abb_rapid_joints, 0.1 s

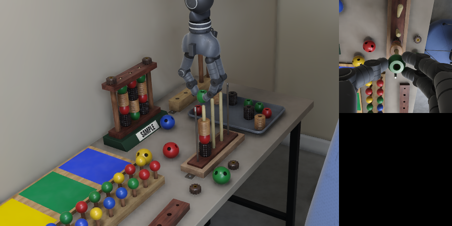R joints 131 24 -110 122 -69 30 -2, 595 -25 239, 0 1 -100, -99 -14 0, 22, tips 0 -23 176, 15 20 178, -15 22 178. Torso joints 519. Base. Camera -247 945 840, 63 -62 -46, -73 -68 -7
MoveAbsJ [131.0,24.5,-109.7,121.5,-68.7,30.2,-1.7], vmax, fine, tool0;
g_MoveTo 22.0;
Set_thumb [0.0,-23.3,176.3];
Set_index [15.2,20.1,177.5];
Set_middle [-15.2,22.2,178.2];
Set_torso [518.7];
Set_base [0.0,0.0,0.0];

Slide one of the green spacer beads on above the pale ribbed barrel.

MoveAbsJ [130.6,24.6,-109.7,121.7,-68.6,29.8,-1.6], vmax, fine, tool0;
g_MoveTo 7.4;
Set_thumb [0.0,-15.1,173.7];
Set_index [15.2,15.4,176.3];
Set_middle [-15.2,13.9,175.8];
Set_base [0.0,0.1,0.0];
